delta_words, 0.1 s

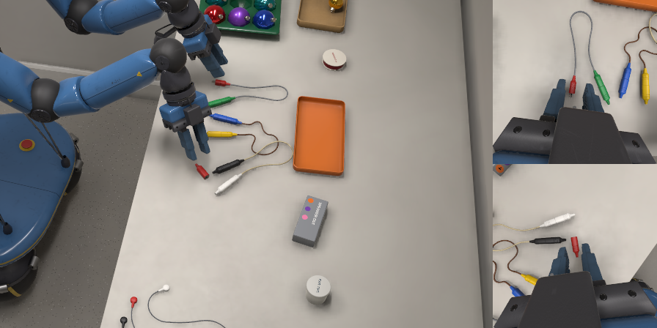R -14 1333 1052, 30 86 -41, -81 0 -59, 24. L 27 1334 1311, 50 86 -8, -16 0 -99, 31. Camera 1398, 6 79 61, 100 -7 0

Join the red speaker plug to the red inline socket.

R right 2 down 12 near 2 open 8 L right 4 down 12 near 1
